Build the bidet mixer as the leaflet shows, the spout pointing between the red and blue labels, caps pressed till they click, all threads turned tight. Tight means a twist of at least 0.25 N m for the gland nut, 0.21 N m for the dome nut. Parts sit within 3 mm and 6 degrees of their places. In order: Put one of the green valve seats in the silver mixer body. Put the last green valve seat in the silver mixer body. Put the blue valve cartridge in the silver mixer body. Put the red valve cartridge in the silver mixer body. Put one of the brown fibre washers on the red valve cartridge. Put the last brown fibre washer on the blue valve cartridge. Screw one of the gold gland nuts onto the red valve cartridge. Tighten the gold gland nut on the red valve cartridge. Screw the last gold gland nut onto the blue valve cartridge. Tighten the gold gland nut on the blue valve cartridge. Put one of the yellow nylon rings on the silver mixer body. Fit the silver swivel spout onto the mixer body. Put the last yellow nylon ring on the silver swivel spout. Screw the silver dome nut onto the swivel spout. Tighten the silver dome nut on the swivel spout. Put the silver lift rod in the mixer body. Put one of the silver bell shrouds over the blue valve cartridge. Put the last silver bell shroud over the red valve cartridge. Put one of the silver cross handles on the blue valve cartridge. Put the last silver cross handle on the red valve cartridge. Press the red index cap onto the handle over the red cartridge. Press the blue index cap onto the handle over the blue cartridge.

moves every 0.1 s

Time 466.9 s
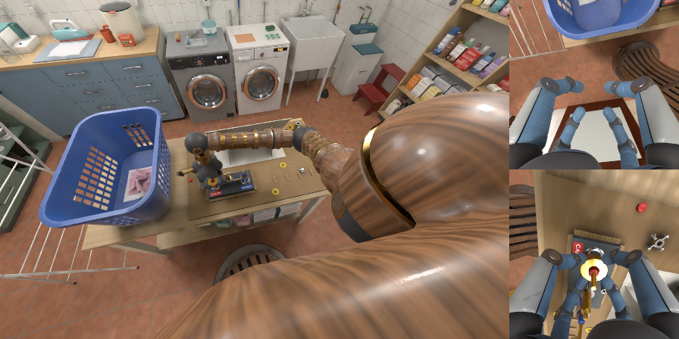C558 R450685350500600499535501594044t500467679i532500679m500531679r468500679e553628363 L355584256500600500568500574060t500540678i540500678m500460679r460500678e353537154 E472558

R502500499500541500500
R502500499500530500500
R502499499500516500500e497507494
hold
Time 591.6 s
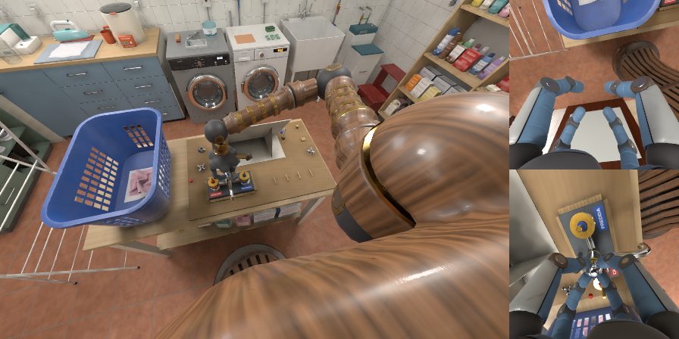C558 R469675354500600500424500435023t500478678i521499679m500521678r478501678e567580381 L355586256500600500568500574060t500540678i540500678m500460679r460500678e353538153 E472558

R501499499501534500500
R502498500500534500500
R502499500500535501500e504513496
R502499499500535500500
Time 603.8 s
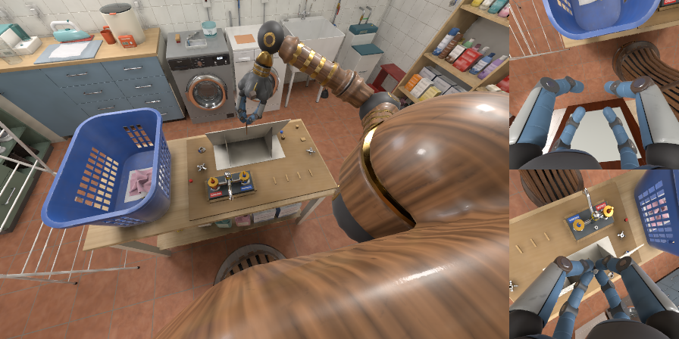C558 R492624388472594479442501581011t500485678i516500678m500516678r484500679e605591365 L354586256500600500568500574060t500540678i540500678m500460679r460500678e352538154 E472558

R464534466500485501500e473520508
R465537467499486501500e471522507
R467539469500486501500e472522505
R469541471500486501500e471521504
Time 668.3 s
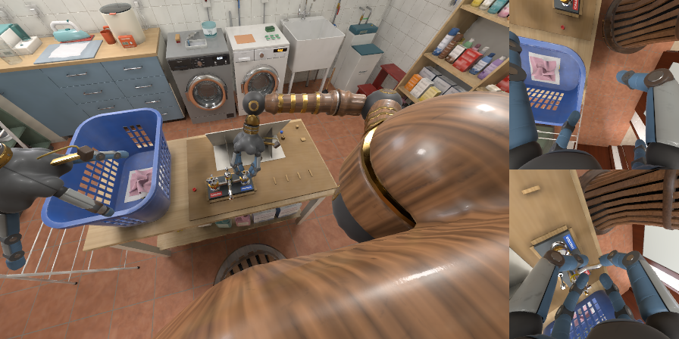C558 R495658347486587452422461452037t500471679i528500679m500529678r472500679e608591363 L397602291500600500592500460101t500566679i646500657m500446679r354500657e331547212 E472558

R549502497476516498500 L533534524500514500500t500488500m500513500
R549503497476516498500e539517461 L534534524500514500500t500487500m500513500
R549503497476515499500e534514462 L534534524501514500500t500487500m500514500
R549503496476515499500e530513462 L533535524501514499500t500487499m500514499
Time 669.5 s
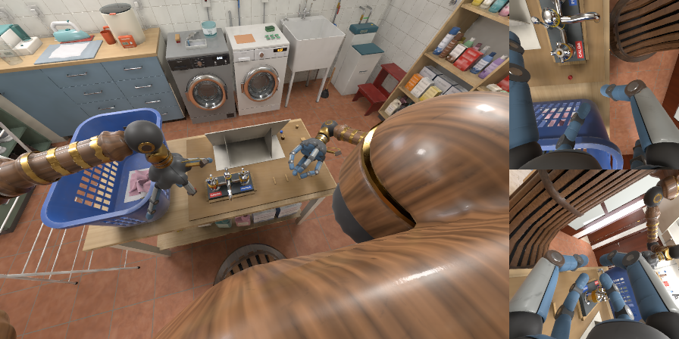C558 R550661350436511424425472560037t500471679i528500679m500529678r472500679e639608319 L433650324500600499584500446035t500530679i646500658m500476678r353500657e344576270 E472558

R477511533478514498500e476524517 L501534520501471500500t500497500i499500500m500498501r501500500
R468510532479514499500e475525515 L496540521501482500500i503500497m500495502r498500498
R467508528482513499500 L492544522501493500500i505500496r495500496e507523503
R473506520488508499500e480523505 L486545522i508500493e506520501
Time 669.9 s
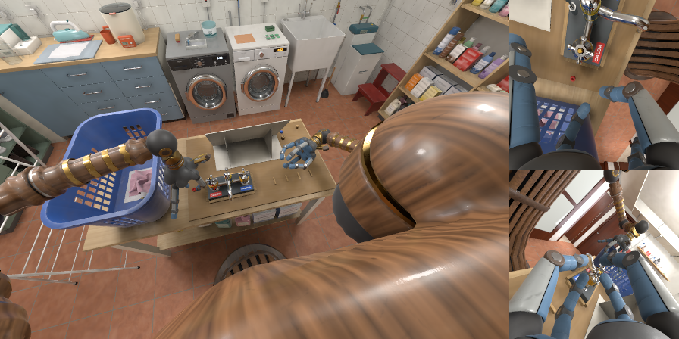C558 R539664365421491439439496579037t500471679i528500679m500529678r472500679e630618325 L433668334499600499596500472032t500527679i642500661m500475678r358500661e349587273 E472558

R481503513495504499500e483521501 L481544522i504500496r496500496e505519498
R490501506 L479544521r498500498e505520497
R497500500500501500500 L479543520e506519499
L481539518e506517500
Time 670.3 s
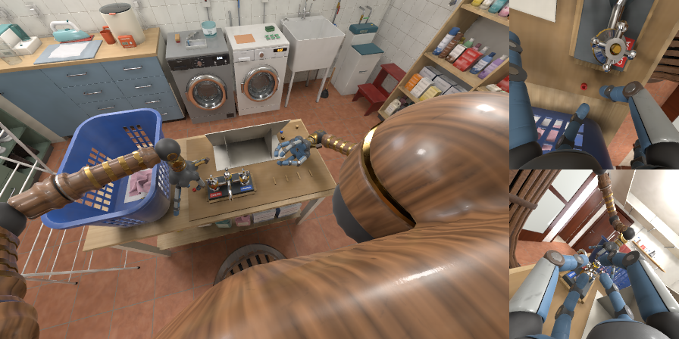C558 R534666369419488442442500581037t500472679i528500679m500529678r472500679e626623325 L425689344499600499596500472034t500527679i646500657m500473679r354500658e352596273 E472558

L485533514e506515500
R499499499 L491524507e505511500
L496515501
L499506499
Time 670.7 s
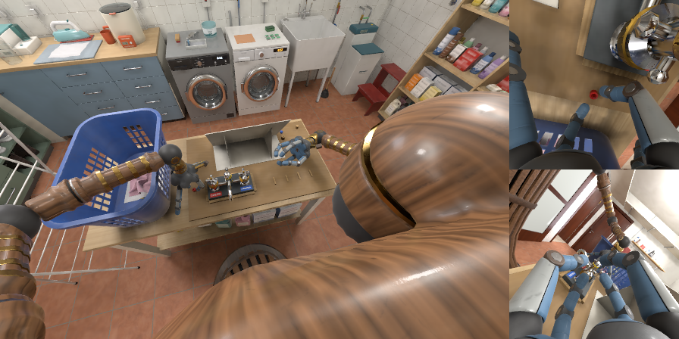C558 R534666369419488442442500581037t500472679i528500679m500529678r472500679e626623324 L421700348500600499596500472034t500527679i646500657m500473679r354500657e354601273 E472558

hold
L499499499
hold
hold
hold
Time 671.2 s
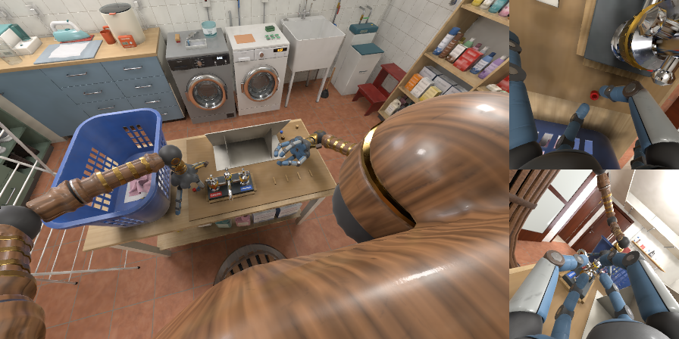C558 R534666369419488442442500581037t500471679i528500679m500529678r472500679e625623325 L421701348500600500596500472034t500527679i646500657m500473679r354500657e354602273 E472558

R498498498 L498499498
hold
hold
hold
L499504498m500501500
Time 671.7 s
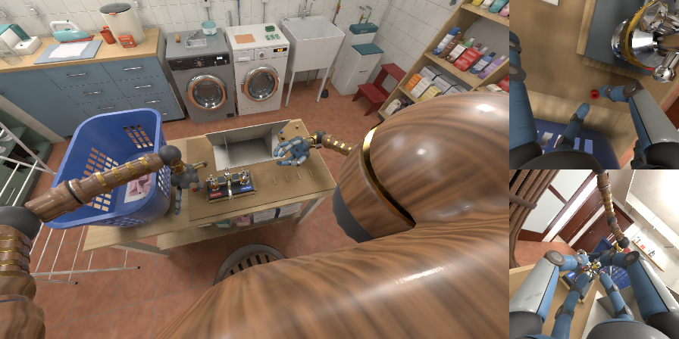C558 R534666369419488442442500581037t500471679i528500679m500529678r472500679e626623325 L420701348500600500596500472034t500527679i646500657m500473679r354500657e354602272 E472558

R499499498 L499508498500500499500t500494497i498500502m500509496r502500502
R499499498 L499509498t500498500i500500501m500502500r501500500
L499508498t500493497i497500502m500510495r503500502
L500506499t500488494i493500506m500518490r506500505
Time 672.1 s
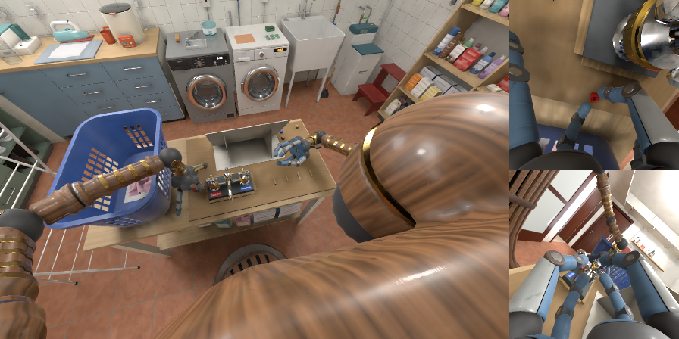C558 R533666369419488442442500581037t500471679i528500679m500529678r472500679e626624324 L420705347500600500596500472026t500523678i646500658m500478677r356500659e355604271 E472558

L500504499t500501501i501500499m500497501r498500499
Li503500497m500491505
Lt500508504i505500496m500488506
Lt500504502i505500496m500494503r499500499
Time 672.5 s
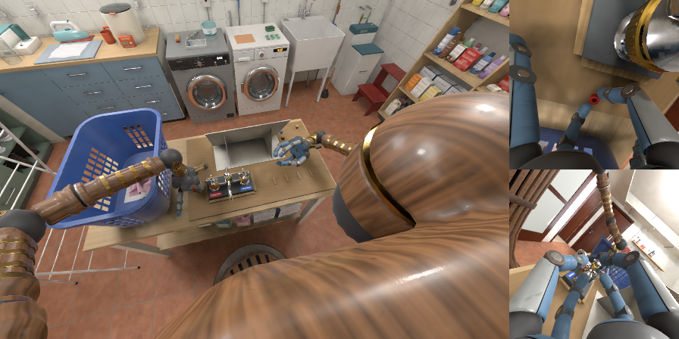C558 R533666369419488442442500581037t500471679i528500679m500529678r472500679e625624324 L420706348500600500596500472026t500523678i641500662m500477678r354500658e355605271 E472558

hold
Ri505500499r495500499 Li504500496
Li503500497
Ri505500499r495500499 Lt500503501i503500497r498500498
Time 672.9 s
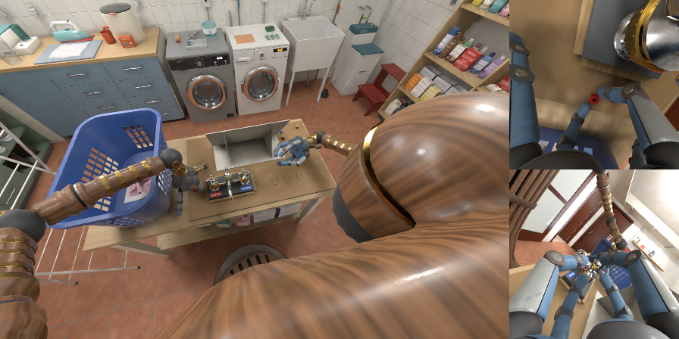C558 R533666369419488442442500581037t500471679i531500678m500529678r469500678e625624324 L420706348500600500596500472028t500524678i643500660m500476678r356500659e355605271 E472558

Ri505500499r495500499 Li505500496
Ri506500500r495500499 Lt500503502m500497502
Ri507500500r494500500 Li503500497
Ri508500501r493500501 Lr497500497
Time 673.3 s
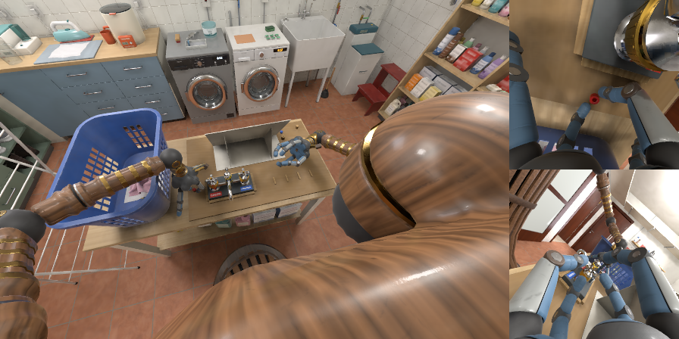C558 R533666369419488442442500581037t500471679i538500677m500529678r463500677e625624325 L420706348500600500596500472029t500524679i646500657m500476679r356500660e355605271 E472558

Ri508500501r492500501
Ri509500501r492500501 Lm500497501
Ri509500501r492500501 Lt500503501
Ri509500501r492500501 Lm500496501
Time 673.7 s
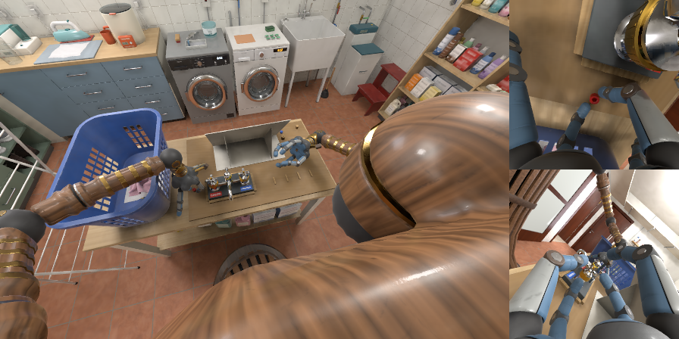C558 R533666369419488442442500581038t500471679i547500678m500529678r454500678e625624325 L420705348500600500596500472029t500524679i646500657m500476679r356500660e355605271 E472558

Ri509500501r492500501
Ri508500500r492500500 Lt500503501
Ri507500500r492500500 Lt500499501m500501501r498500498
Rr493500500 Lt500495500m500504500
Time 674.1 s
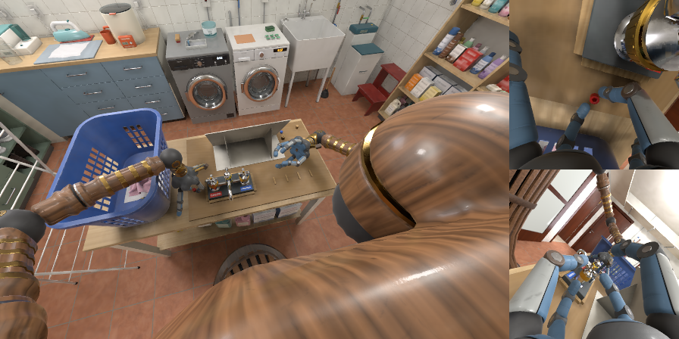C558 R533666369419488442442500581038t500471679i557500679m500529678r445500679e625624325 L420705348500600500596500472030t500524679i646500657m500475679r357500660e355605271 E472558

L501501499m500505500
Lt500493499m500506499
Lt500494500m500506500
L500501499t500495500m500505500
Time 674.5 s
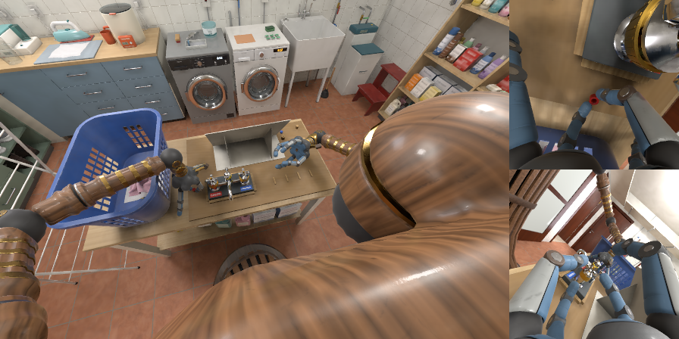C558 R533666369419488442442500581038t500471679i559500679m500529678r441500679e625624325 L420705348500600500596500472018t500518679i646500657m500480679r357500661e355605272 E472558

Lt500495500m500505500
Lt500498499m500502499
Lt500495497i497500502m501506496r498500498
Lt500493495i493500506m501511493r502500501
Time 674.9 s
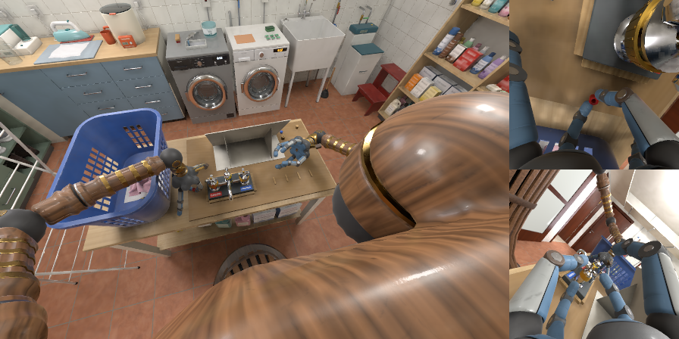C558 R533666369419488442442500581038t500471679i559500679m500529678r441500679e625624325 L420705348500600500596500472015t500516679i646500658m500482679r358500661e355605272 E472558

Lt500492495i492500506m501513493r506500505
L499499499i492500506m500512494r507500506
L499495499i492500506r506500504
L500487499i492500505r505500504e498491504
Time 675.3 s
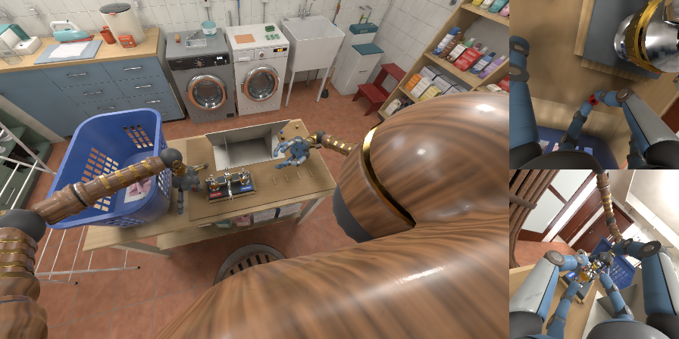C558 R533666369419488442442500581038t500471679i559500679m500529678r441500679e626624324 L420705348500600500596500472013t500515678i636500665m500483678r367500668e355604272 E472558

L501477498i492500505m500511494r505500503e496486504
L505465496i492500505r506500504e495484503
L510456494i492500504e495480505
L512452493i493500504r505500503e495478506
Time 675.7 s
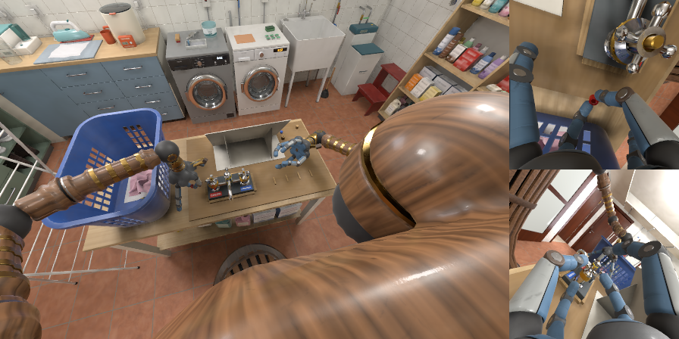C558 R534665369419488442442500581038t500471679i559500679m500529678r441500679e626624324 L423690347500600500596500472013t500515678i627500671m500483678r373500672e352597273 E472558

L514452492i493500504r502500501e497479507
L519454492e501481511
L527459493i495500503r502500501e506483517
L537469494i495500503e513489524
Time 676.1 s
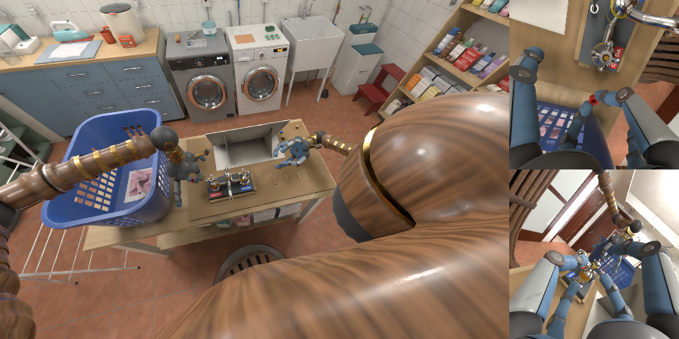C558 R534666369419488442442500581038t500471679i559500679m500529678r441500679e626624325 L432670344500600500596500472013t500515678i620500675m500483678r375500673e352588277 E472558

L543479495500499499500e518498526
L545488495501497493500e514511514
L544492496502493486500r502500501e506523498
L539495495503491480500e500533484
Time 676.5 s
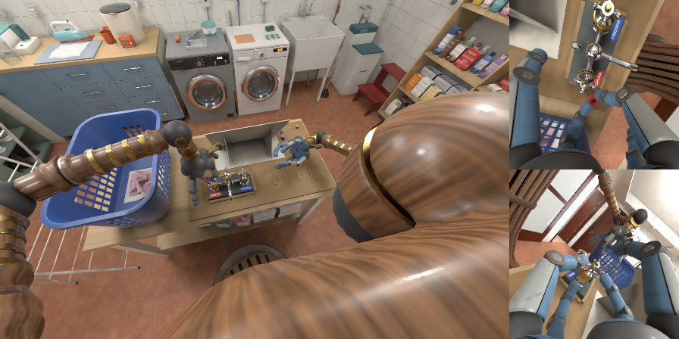C558 R533666369419488442442500581038t500471679i559500679m500529678r441500679e625624324 L451664342510599502597490478013t500515678i616500677m500483678r377500674e357591282 E472558

L535496495504489477500e496539473
L533496496505489476500
L534497498505489476500
L535498498504488476500
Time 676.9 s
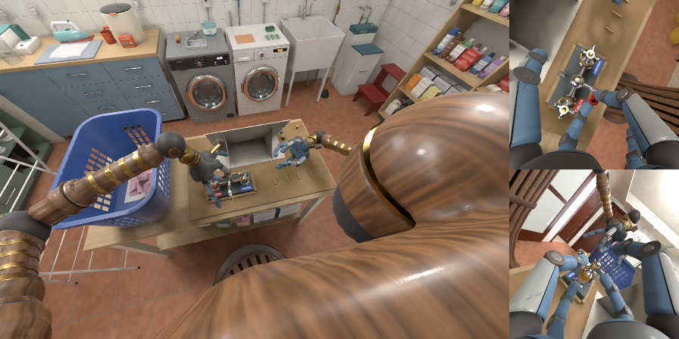C558 R533666369419488442442500581038t500471679i559500679m500529678r441500679e626624325 L469662341542590512591458492013t500515678i616500677m500483678r378500675e357610270 E472558

L535498499504488477500e511549465
L535498500505489477500e515549464
L535499502505489476500e522552461
L535501504505489476500e529553460
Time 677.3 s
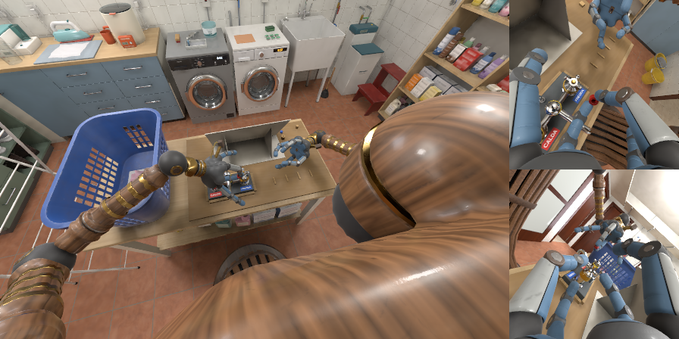C558 R533665369419488442442500581038t500471679i559500679m500529678r441500679e625623324 L483660342564572525574433502013t500515678i616500677m500483678r378500675e363632254 E472558

L534502506505488477500e535551461
L534504510505488477500e540548463
L533506513505488477500e544543466
L532507515505488477500
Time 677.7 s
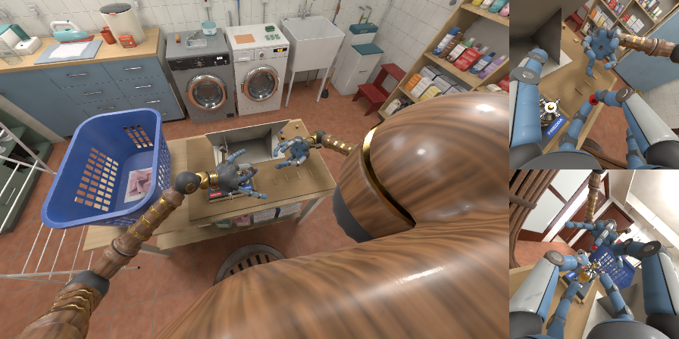C558 R533665369419488442442500581038t500471679i559500679m500529678r441500679e625624325 L501661348581541543541409508013t500515678i616500677m500483678r378500675e380652238 E472558

L530507516505488478500
L528506516504490481500
L525506514503493486500
L519505511502496492500
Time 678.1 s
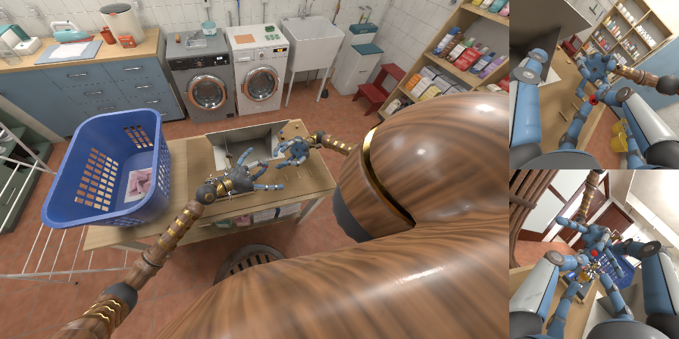C558 R533665369419488442442500581038t500471679i559500679m500529678r441500679e625624325 L514662356582515556513401507013t500515678i616500677m500483678r378500675e396663232 E472558

L514503508501498496500
L507502504
hold
hold
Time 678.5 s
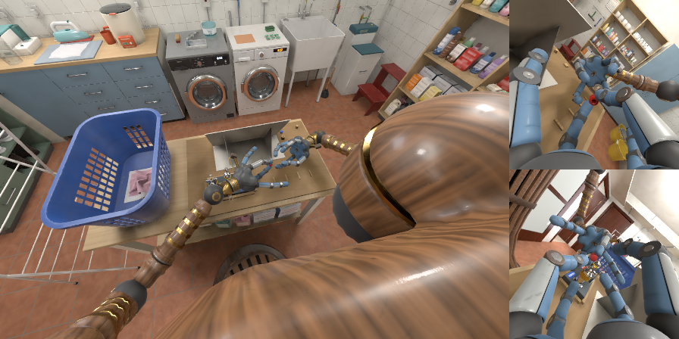C558 R533666369419488442442500581038t500471679i559500679m500529678r441500679e625624325 L518663358581512557509401507013t500515678i616500677m500483678r378500675e401665233 E472558

hold
R494498495
R489498491 L500499499
R485497487
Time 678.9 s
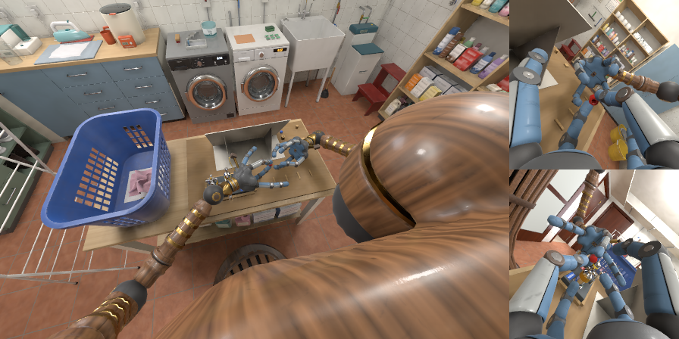C558 R531665368419488442442500581038t500471679i559500679m500529678r441500679e625624324 L518663358581512557509401507013t500515678i616500677m500483678r378500675e401665233 E472558

R483496486e501502495
R484497487e501501497
R486497489
R490498491
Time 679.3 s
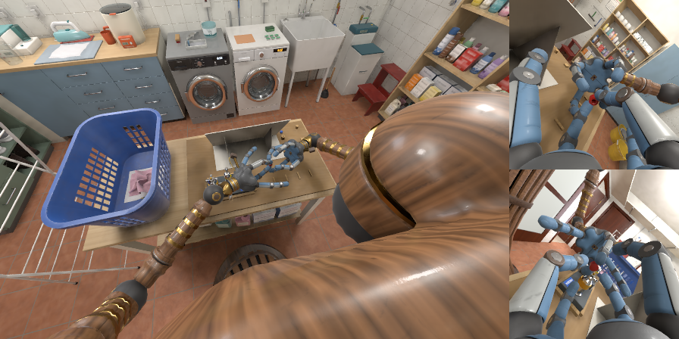C558 R524664362419488442442500581038t500471679i559500679m500529678r440500679e626625322 L518663359581512557509401507013t500515678i616500677m500483678r378500675e401665233 E472558

R493498494
R497499496
R499499498
hold
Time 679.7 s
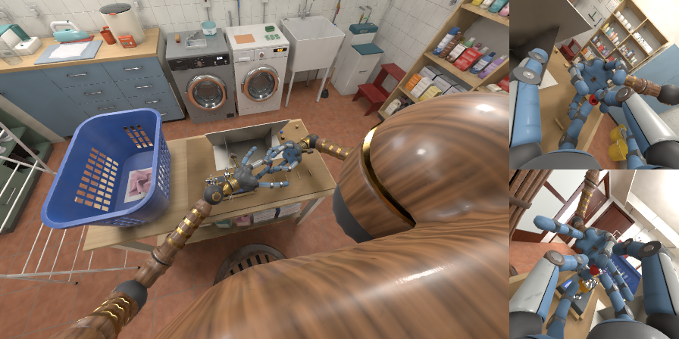C558 R522664361419488442442500581038t500471679i559500679m500529678r440500679e626626321 L518663359581512557509401507013t500515678i616500677m500483678r378500675e401665233 E472558

hold
R500499499
R501500500
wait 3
Rt500508500m500496500
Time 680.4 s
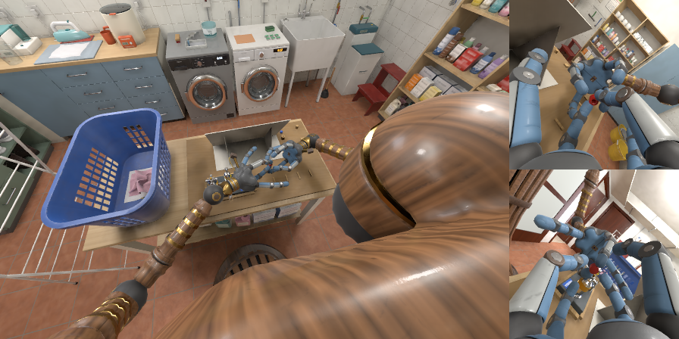C558 R522664361419488442442500581038t500471679i559500679m500529678r440500679e626626321 L518663358581512557509401507013t500515678i616500677m500483678r378500675e401665233 E472558

hold
Rt500508499m500496500
Rt500508499m500496500
Rt500508499m500496500
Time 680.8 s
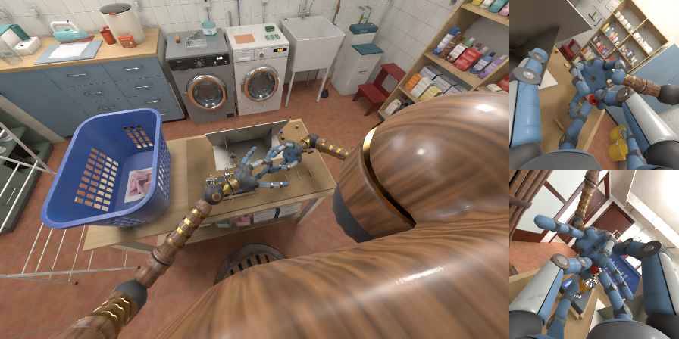C558 R522664361419488442442500581024t500481678i559500679m500525679r440500679e626626321 L518663358581512557509401507013t500515678i616500677m500483678r378500675e401665233 E472558

Rt500508499m500496500
Rt500508499m500495500
Rt500508498m500495499
Rt500508498m500494498
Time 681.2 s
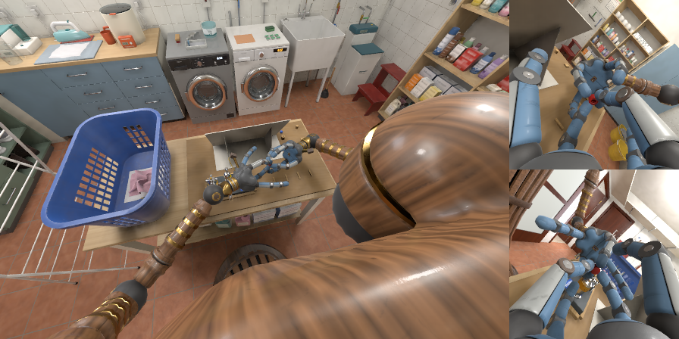C558 R522664361419488442442500581015t500487679i559500679m500522680r440500679e626626321 L518663359581512557509401507013t500515678i616500677m501483678r378500675e401665233 E472558

Rt500510496m500492497 Lm497511494r501500500
hold
Lr502500501
Rt500495500m500502500 L501499498500500500500r503500501
